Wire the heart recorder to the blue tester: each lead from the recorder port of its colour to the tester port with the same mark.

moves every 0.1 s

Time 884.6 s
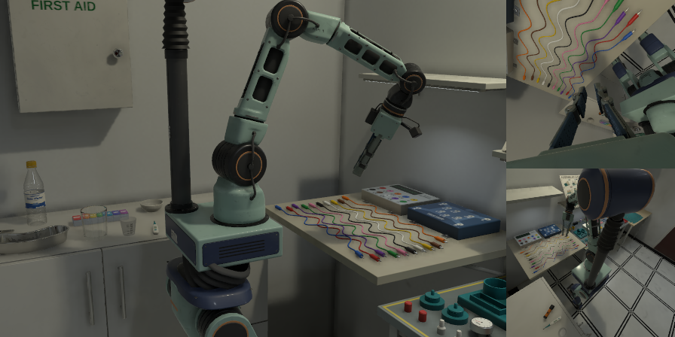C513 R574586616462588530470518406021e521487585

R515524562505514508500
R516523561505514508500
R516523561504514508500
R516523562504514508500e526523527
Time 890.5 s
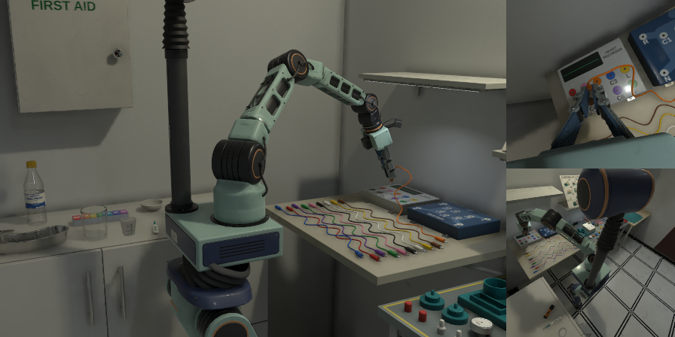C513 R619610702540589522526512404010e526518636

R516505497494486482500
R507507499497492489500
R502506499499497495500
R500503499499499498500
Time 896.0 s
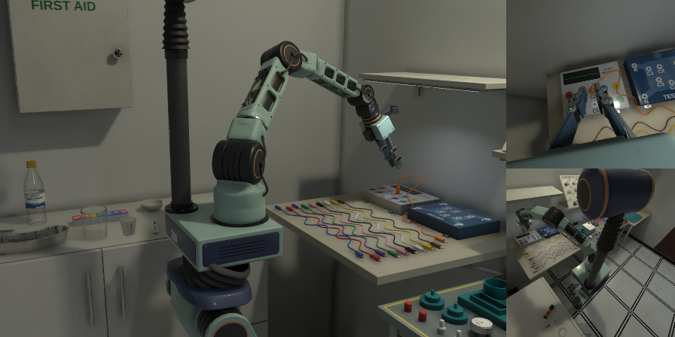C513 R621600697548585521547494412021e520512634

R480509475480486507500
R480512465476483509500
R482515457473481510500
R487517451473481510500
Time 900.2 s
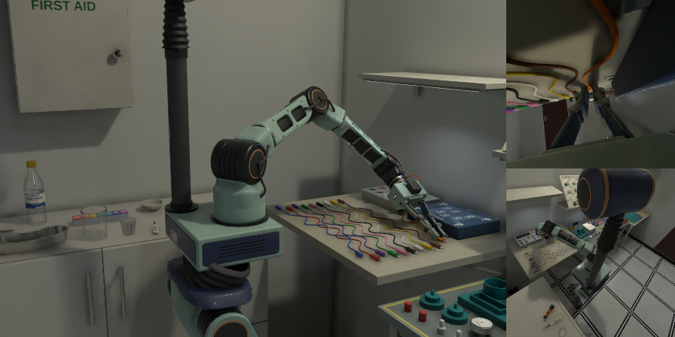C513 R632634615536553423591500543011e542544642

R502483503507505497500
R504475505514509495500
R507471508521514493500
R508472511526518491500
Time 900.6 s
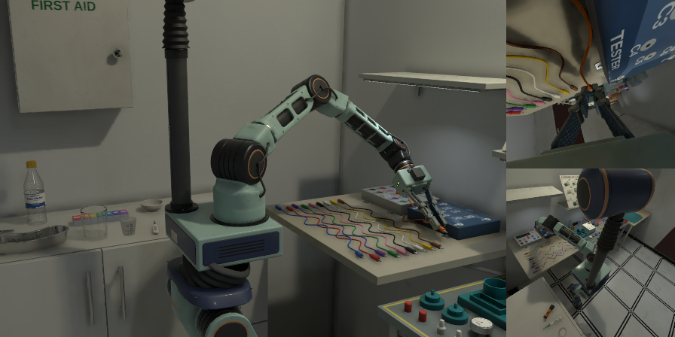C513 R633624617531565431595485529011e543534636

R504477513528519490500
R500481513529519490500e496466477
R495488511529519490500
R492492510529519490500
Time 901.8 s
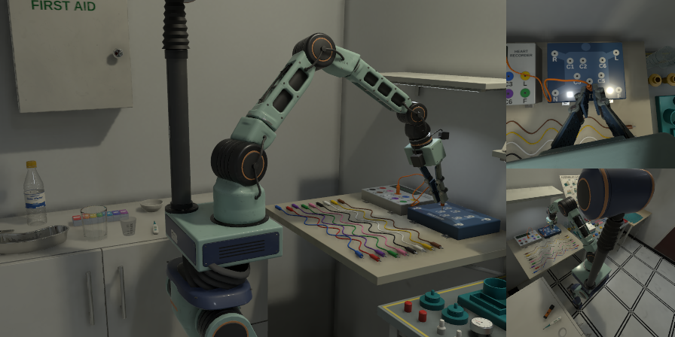C513 R643613641540591511555486418011e542508611

R538498526516512495500
R528502518512509495500
R517504510508505496500
R507505505504502498500
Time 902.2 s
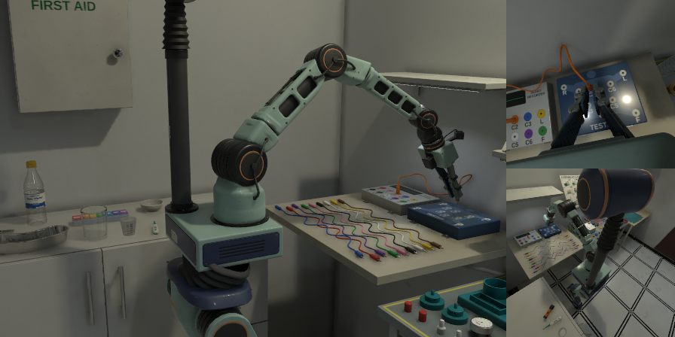C513 R656613649548585521542499409011e549513611

R502504501
hold
hold
hold
R500505502
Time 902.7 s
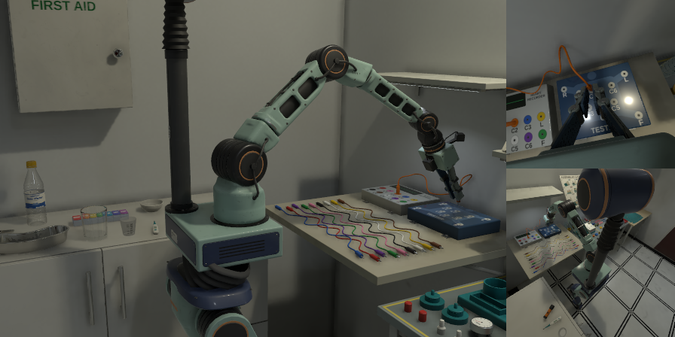C513 R657614649548585522541500409011e549514610

R500511503501500499500
R500512502
R500508500
R500506500
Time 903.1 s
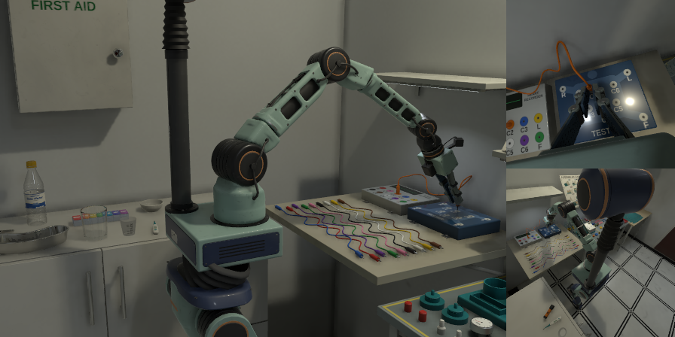C513 R657618650549584523541500409011e551515611

R500507500
hold
hold
hold
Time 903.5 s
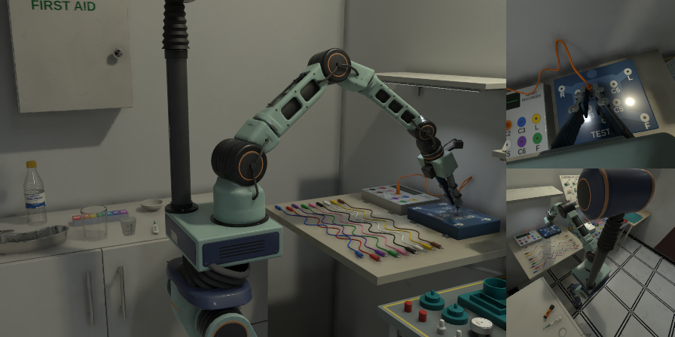C513 R657619650549584523541500409011e551516611

R499507500
R499511500499500501500
R499515500499500502500
R498515499499500503500
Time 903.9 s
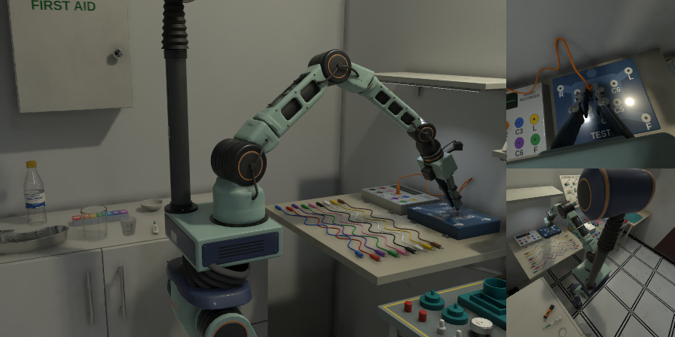C513 R657621650550584522541500409011e552517611

R498516499
R498516499
R497513499498500503500
R498511500
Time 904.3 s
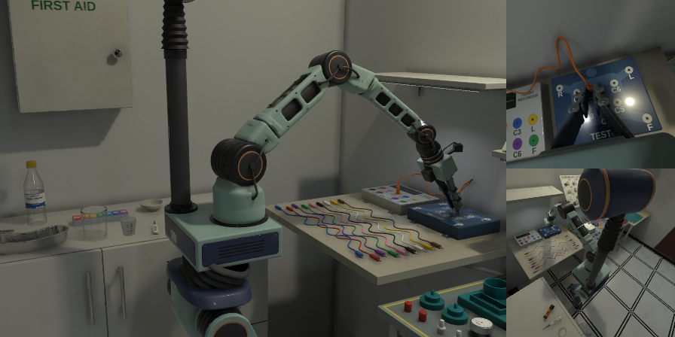C513 R657622650549584522541500409011e552517611

R498507500499500502500
R499502500500500501500
R499501500
hold
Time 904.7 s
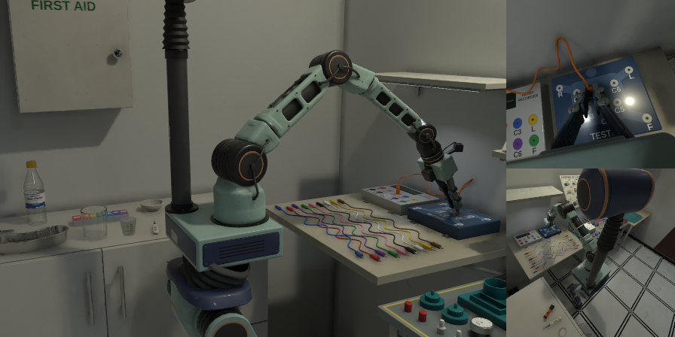C513 R657622650549584522541500409011e552517611

R499501500500500500500
hold
hold
R499501500500500501510
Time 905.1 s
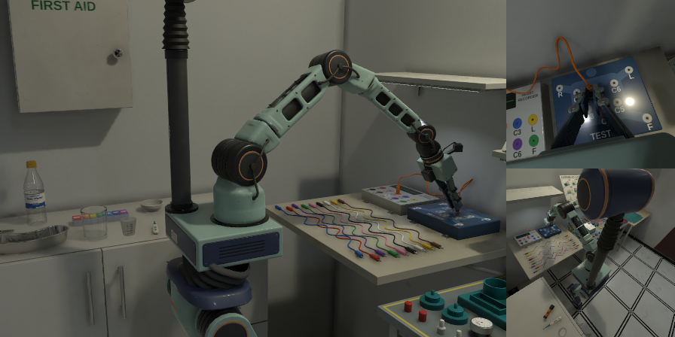C513 R657622650550584522541500409011e552517611

hold
hold
hold
hold
hold
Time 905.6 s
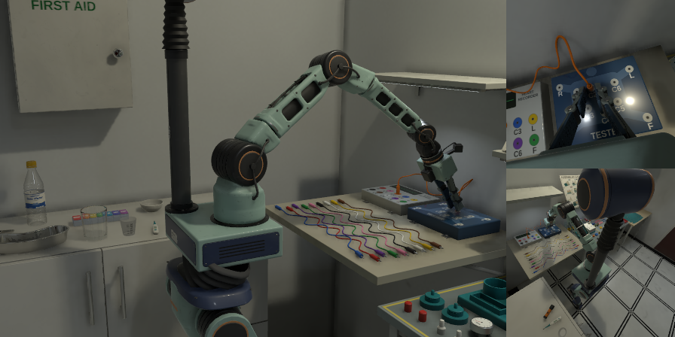C513 R656622650549584522541500409021e552517611

R498496499
R494490497
R488479494498498500500
R482470491496496501500
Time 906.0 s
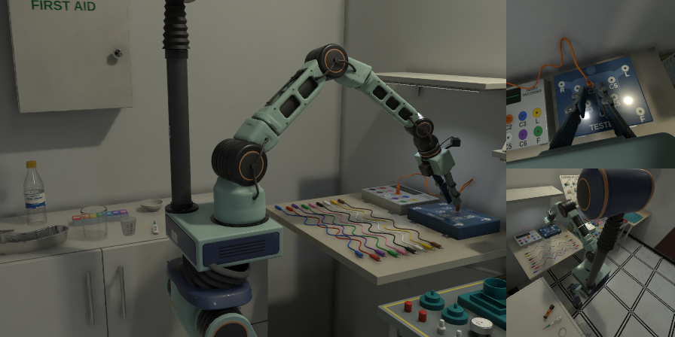C513 R653616648549585522543499410021e549513610

R472465487491493503500e472475499
R464465481485489505500e467475501
R460470477479484506500e468478501
R460476472475480507500e473483501
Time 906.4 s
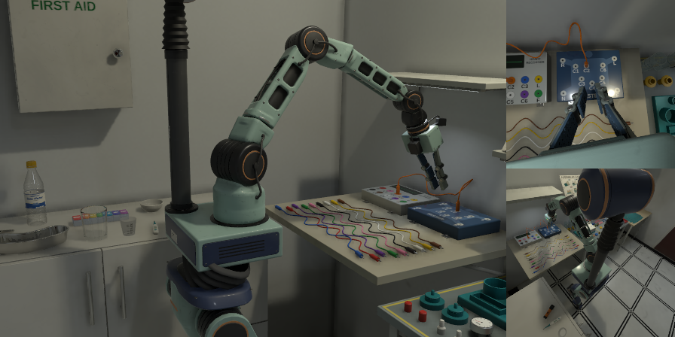C513 R637602639540591509560482422021e536502609

R464487473473479508500
R469495475472479508500
R476503479471480508500
R481508481470480509500
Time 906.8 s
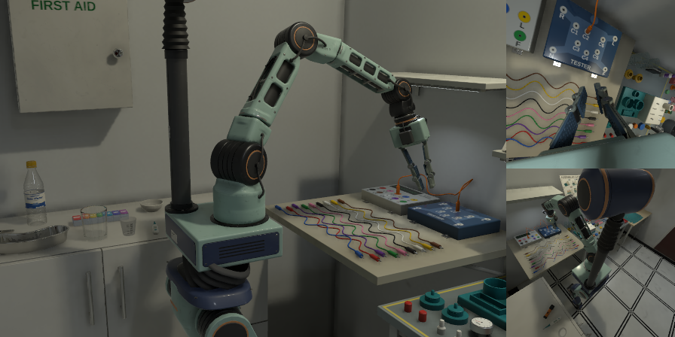C513 R625601629531593482583464457021e529500612

R485513484470481510500
R489517485470481510500
R492521486470481510500
R494524486471482510500
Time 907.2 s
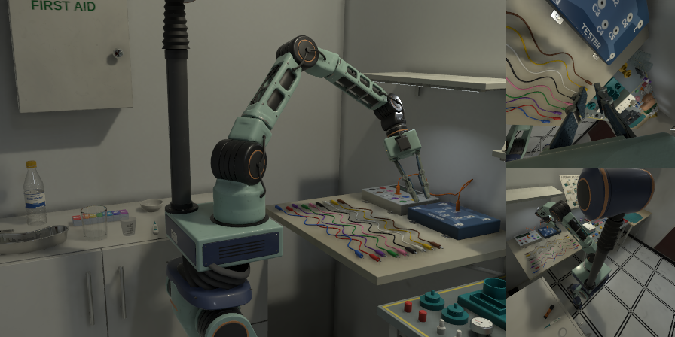C513 R621608622527583451595468498021e531508623

R495529486472482510500
R497532486472481510500
R500534486473482510500
R502533487476484509500
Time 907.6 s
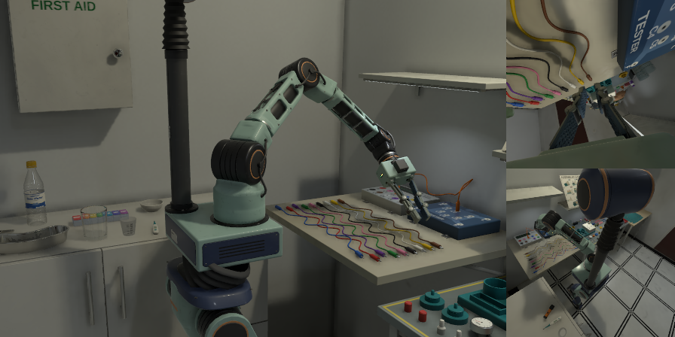C513 R620622616532562428594490533021e533524636

R502525489483488506500
R501516492489491504500
R501507496
R501503499499499500500
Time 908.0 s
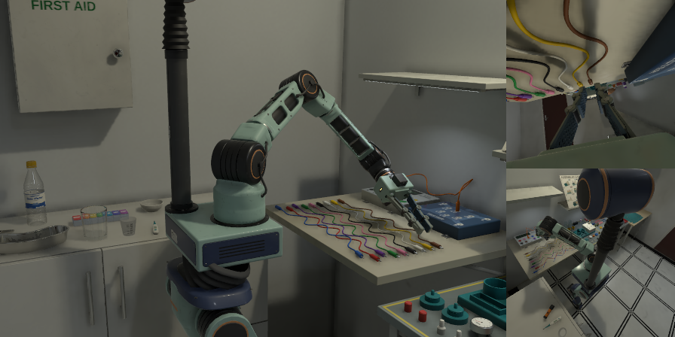C513 R621628613537553424590500544021e534533642

hold
hold
R503501496
R506503490500501500500
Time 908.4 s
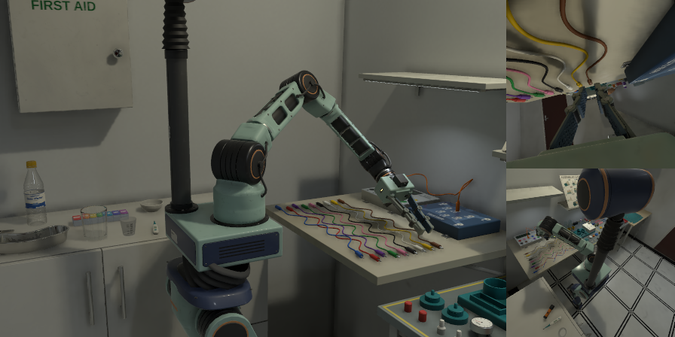C513 R621628613537553424590500544021e534533642

R509505484500502500500
R511508482500502500500
R509511485
R506512490e505509502
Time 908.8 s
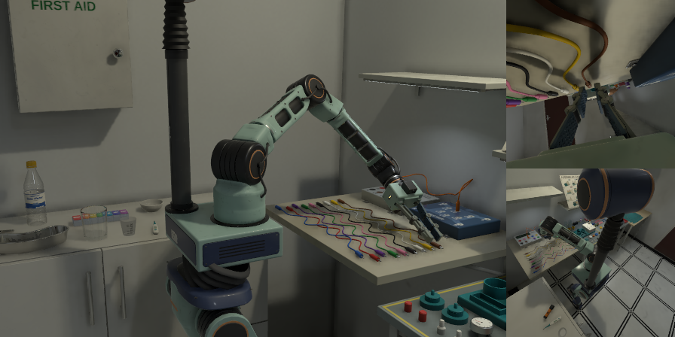C513 R626632605535553423591500542021e539536640

R503509494e502508503
R501506497
R500503499
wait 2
R500502499500500500490
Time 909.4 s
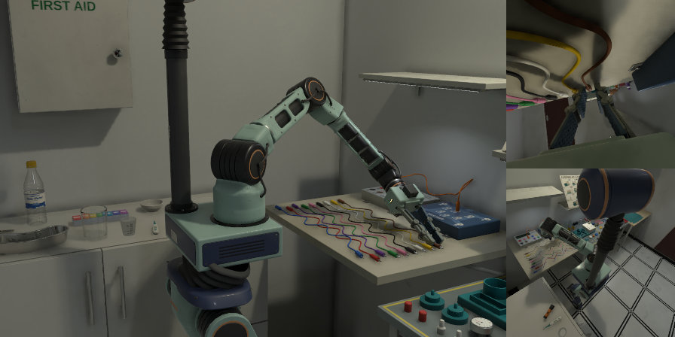C513 R626634604536553423591500542021e539538641

R500502499500500500490
R500502499500500500490
R501502501501500500486
hold
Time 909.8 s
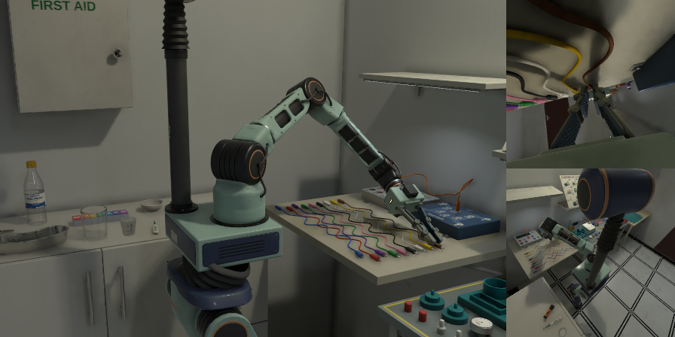C513 R626634604535553423591500542011e539538641

hold
hold
hold
hold
hold
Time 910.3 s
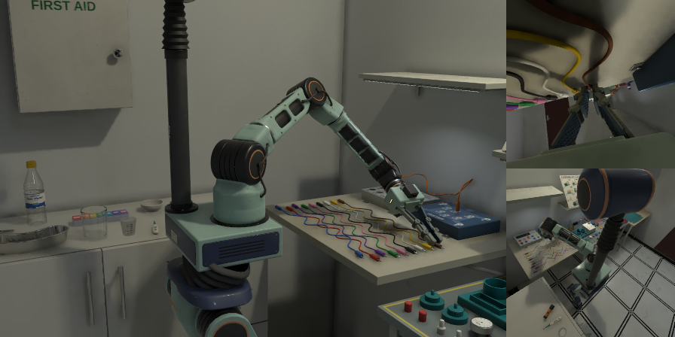C513 R626634604535553423591500541011e540538641

R500498501
R500493501502501500500
R500482501505504498500
R501473502510508496500
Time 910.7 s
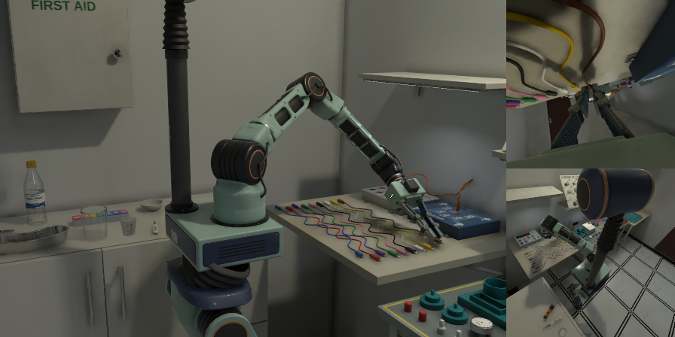C513 R626629605534556425592496538011e539534639

R502466506517513494500
R502463509522516492500
R502465512525518491500
R501471516526519491500
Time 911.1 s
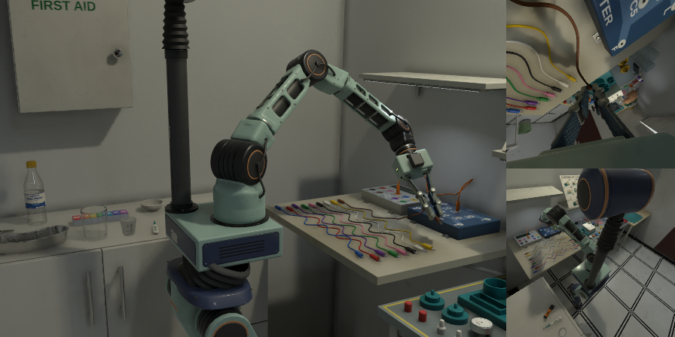C513 R627616608526573437596477514011e538518628

R500478518526519490500
R500483518526519490500
R501487520527520490500
R503490521527519491500
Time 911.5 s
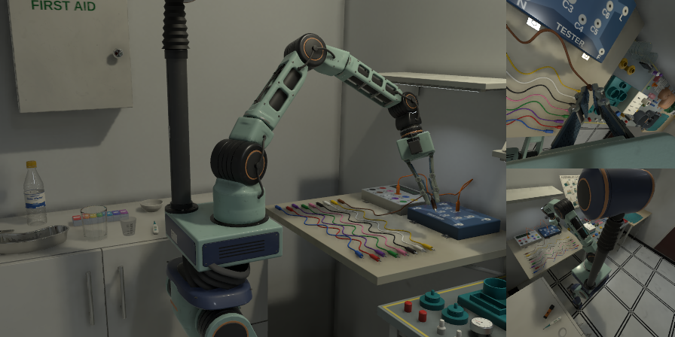C513 R627608616524590463590465474011e536507617

R507492524527519491500
R512492525527519491500
R518492527527519491500
R522492528526519491500
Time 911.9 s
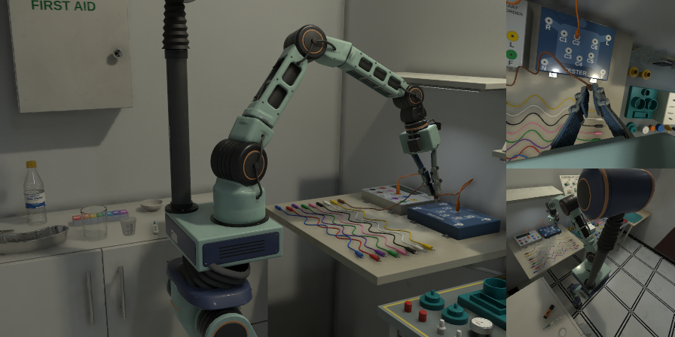C513 R633604629532595496569474433011e535502609

R526494528526520491500
R527498527526519491500
R523508520523516492500
R516517512518512493500
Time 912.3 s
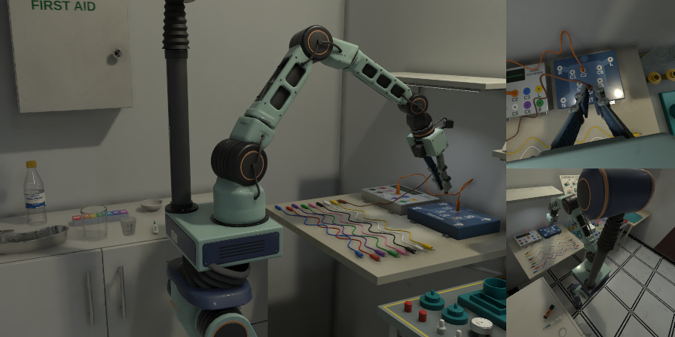C513 R643604639543589517548493412011e538502605

R508524506510507495500
R502527502504503498500
R500523501
R500514500
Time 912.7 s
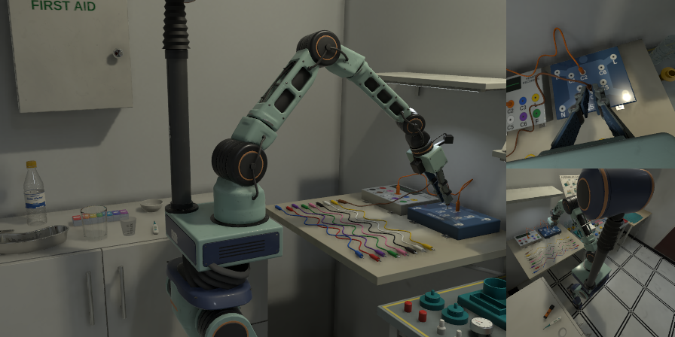C513 R645614640548585522541500409011e543504604

R499505500500500500500
R499502500
hold
hold
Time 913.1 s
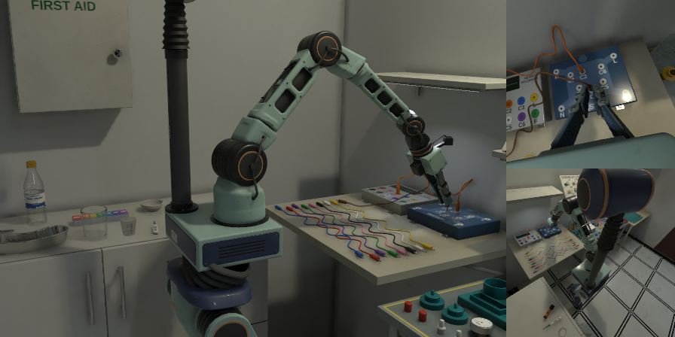C513 R645615640548585522541500409011e543505604

R499503500
R498506500501500500500
R499508500
R500507499
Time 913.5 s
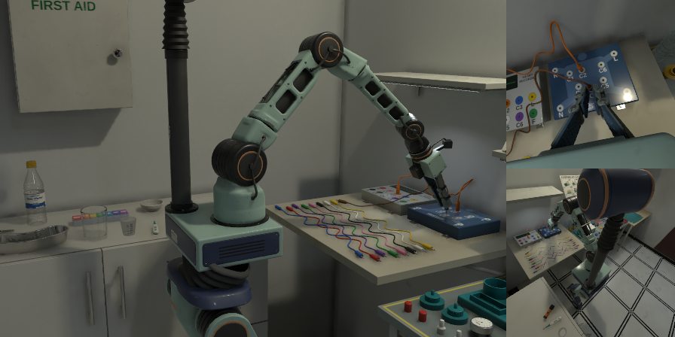C513 R644618640548585522541501409011e544505603

R500507500
R500507500
R499509500
R498512500
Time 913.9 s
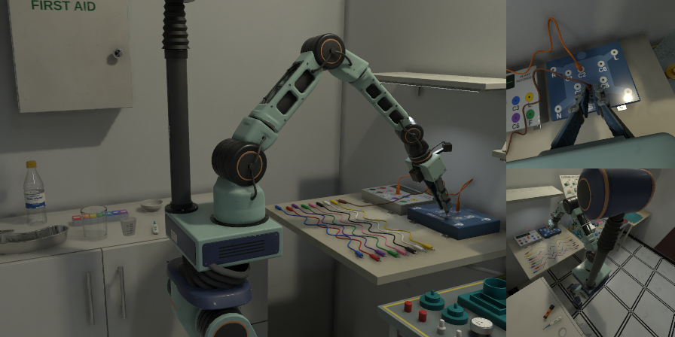C513 R644620640549584523541500409011e546506603

R498515500499500502500
R498515499499500503500
R497516499
R497515499499500503500
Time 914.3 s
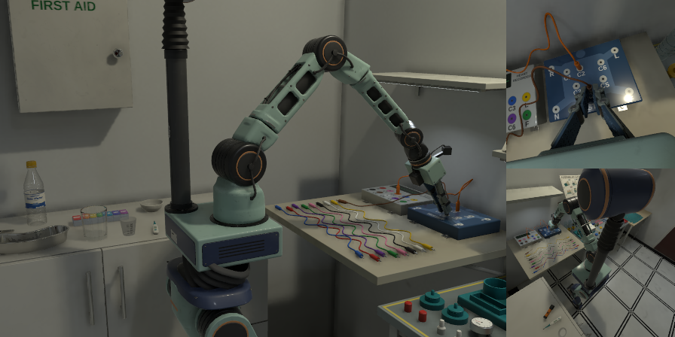C513 R645622640550584523541500409011e547507603

hold
R497511499
R498507500499500502500
R498502500500500501500
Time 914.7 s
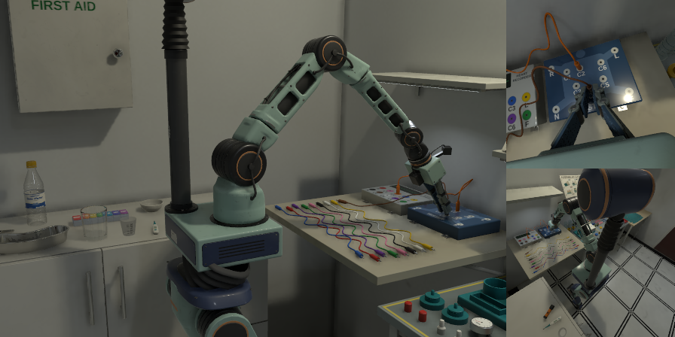C513 R645622640550584522541500409011e547507603

R498501500
hold
hold
R498501500500500501510
hold
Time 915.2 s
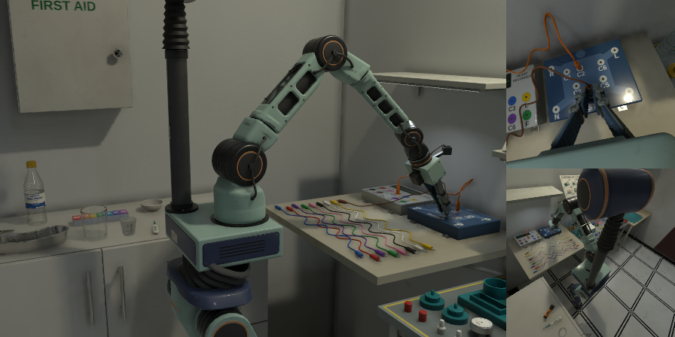C513 R645622640549584523541500409011e547507603

hold
R500500500
hold
hold
R498496499
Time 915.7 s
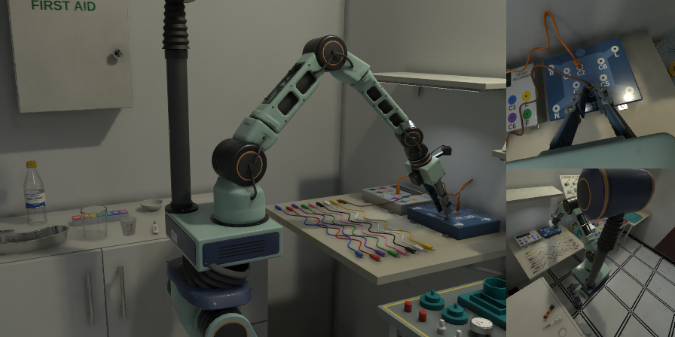C513 R644622640549584523541501409021e547507603

R495490497
R490479495
R487470494e476481498
R484462495500501502500
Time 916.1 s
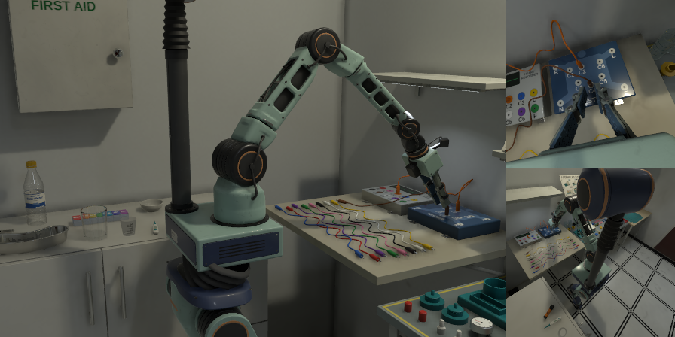C513 R641616639549584523541501409021e540501601

R482461498501503506500
R478468505502508513500
R473479515503512519500
R465492527503514522500
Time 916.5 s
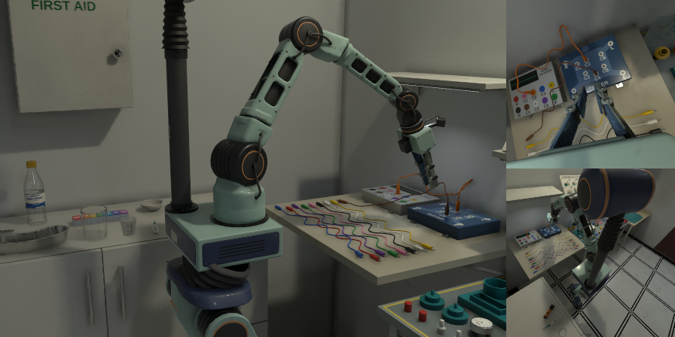C513 R630600640536591521530510405021e531497604

R457503536504516524500
R452512541504515524500
R452518542504514522500
R452522542504513521500
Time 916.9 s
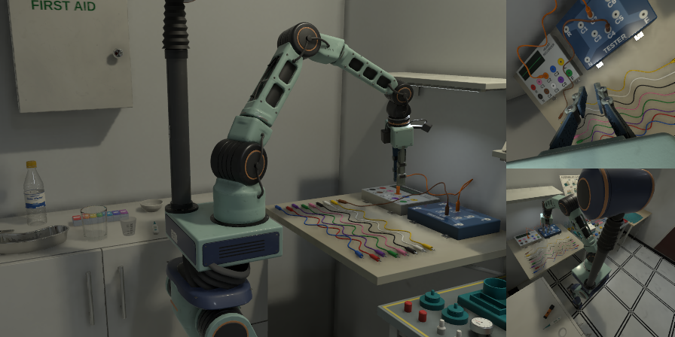C513 R611604657509597521502521402021e531500612

R454524543505513521500
R457527544505514523500
R462529544506515524500
R470529543507516526500
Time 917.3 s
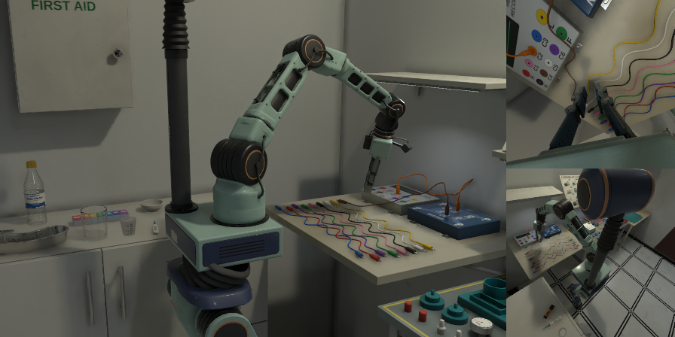C513 R592615675482594529474524406021e536509619

R479526540507516527500
R490522535507516529500
R499518529508517529500
R506514521508517527500
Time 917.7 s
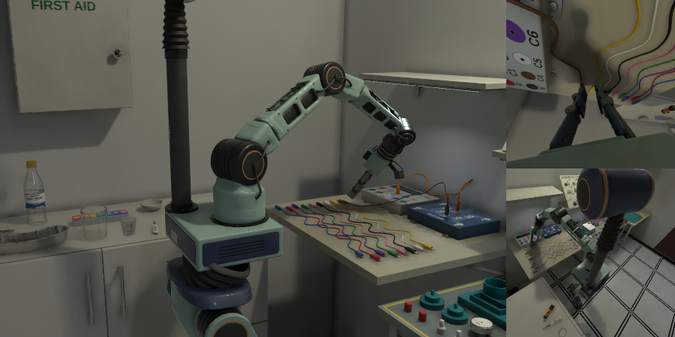C513 R587624691454577545444514418021e552528623

R508511515507516525500e530543494
R506508509505512519500
R503505505503508512500
R501501502502504506500
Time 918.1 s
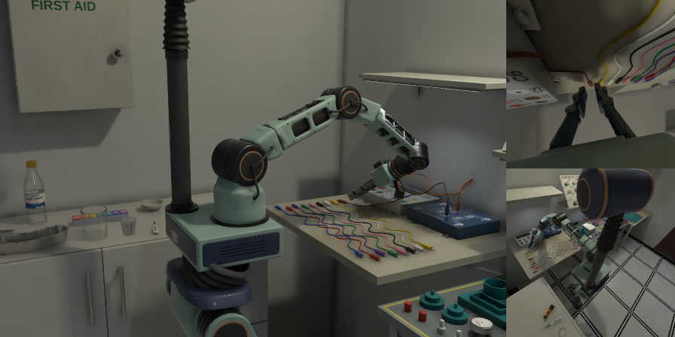C513 R589627696444560557429501430021e561541621

hold
hold
hold
hold
R497502504
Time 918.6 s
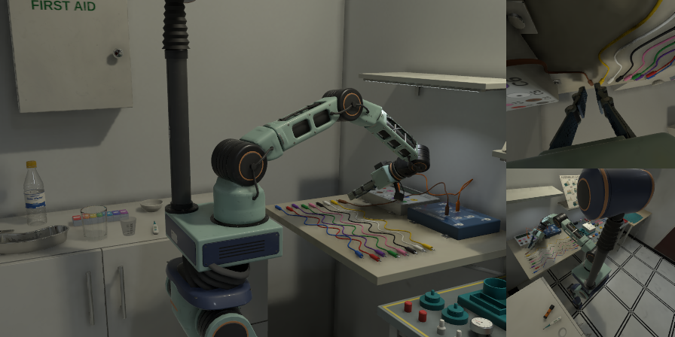C513 R589628696444557559427500431021e562542620

R492504508500499500500
R487506513500497500500
R486508515500497500500
R488510513
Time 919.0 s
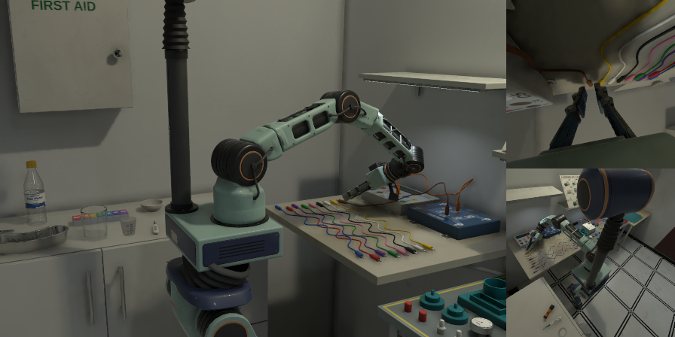C513 R584630701442557558430499429021e561544623

R492511509
R495510504
R498507501
hold
